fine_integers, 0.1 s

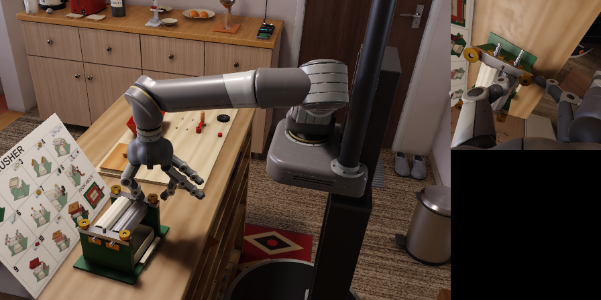R 428 363 146, 0 0 -100, -93 -37 0, 40, tips 0 -34 176, 30 125 157, 0 29 178, -30 123 159. Base. Camera 36 1229 877, 19 -82 -53, -97 -25 4
42833,36260,14587,-25985,17644,-8,3984,0,-3390,17557,3034,12490,15665,0,2924,17827,-3034,12300,15858,0,0,0

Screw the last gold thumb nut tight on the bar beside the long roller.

42836,36289,14769,-27559,15073,-8,4079,0,-3432,17576,3034,12529,15626,0,2955,17834,-3034,12551,15588,-3,2,3
